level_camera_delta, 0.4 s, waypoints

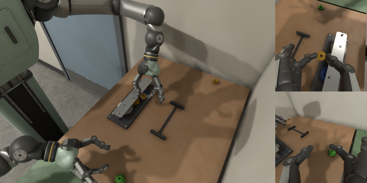R -135 570 225, 92 39 4, 4 0 -100, 44, tips 0 -32 145, 23 102 129, 0 30 147, -23 102 129. L 1 576 494, -21 79 -57, -94 0 34, 20, tips 0 20 144, 23 -79 145, 0 -17 146, -23 -80 144. Base. Camera 1527, -4 75 66, 100 5 0

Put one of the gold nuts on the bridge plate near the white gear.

R500500500500500500501t500500500m500500500r500500500 L416495454499500501485t500487495i500500500m500519492r500499500 B500500500
